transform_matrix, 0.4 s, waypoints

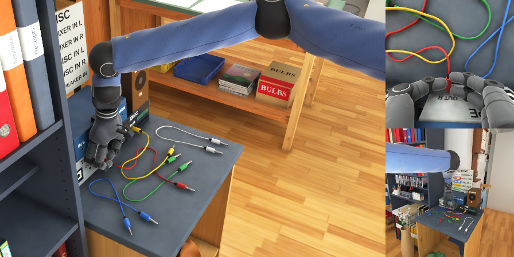R 974 -226 31, 7 0 -100, 2 100 0, 4, tips 0 -17 159, 15 8 161, -15 12 160. Base. Camera 370 527 873, 32 -74 -60, -89 -44 7
matrix: -0.997 0.016 0.075 0.974 0.016 1.000 -0.005 -0.226 -0.075 -0.004 -0.997 0.031; gripper: 0.004; thumb: 0.000 -0.017 0.159; index: 0.015 0.008 0.161; middle: -0.015 0.012 0.160
base: 0.000 0.000 0.000

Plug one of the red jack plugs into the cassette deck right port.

matrix: -0.997 0.019 0.069 0.974 0.019 1.000 -0.005 -0.226 -0.069 -0.004 -0.998 0.031; gripper: 0.003
base: 0.000 0.000 0.001
